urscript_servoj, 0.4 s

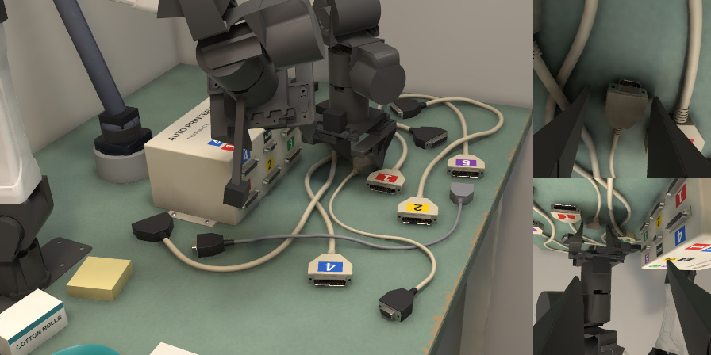R joints 22 0 104 60 43 -82, 327 -89 950, -11 75 -65, -95 -28 -16, 75. L joints 35 22 103 56 90 -64, 355 140 816, 0 1 -100, 99 -16 0, 54. Camera 688 -764 1336, -43 76 -50, 89 46 -6
servoj([0.3854, 0.0068, 1.8170, 1.0493, 0.7461, -1.4315]) # right
rq_move(0) # right
servoj([0.6168, 0.3774, 1.7983, 0.9687, 1.5761, -1.1160]) # left
rq_move(71) # left

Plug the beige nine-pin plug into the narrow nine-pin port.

servoj([0.6169, 0.3798, 1.7995, 0.9546, 1.5760, -1.1160]) # left
